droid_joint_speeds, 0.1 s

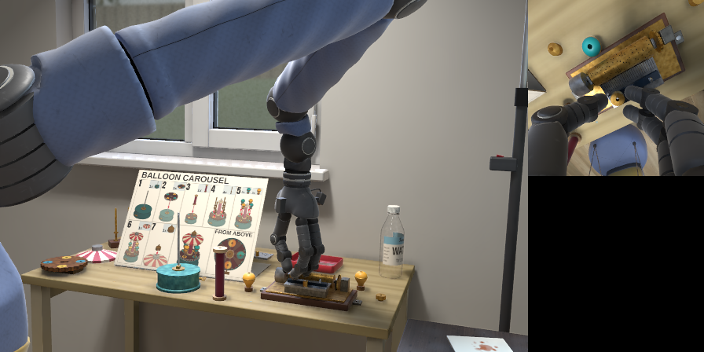R joints 124 39 -137 106 -60 18 -92, 760 -316 75, 0 1 -100, -46 -89 -1, 22, tips 0 -23 177, 15 21 178, -15 21 178. Torso joints 454. Camera -418 -803 446, 89 43 -14, 43 -90 2

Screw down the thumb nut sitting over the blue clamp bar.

[0.11, -0.08, -0.18, 0.05, 0.15, 0.00, -1.81, 0.86, 0.000, 0.000, 0.000, 0.000, 0.000, 0.000, 0.000, 0.000, 0.000, -0.008]
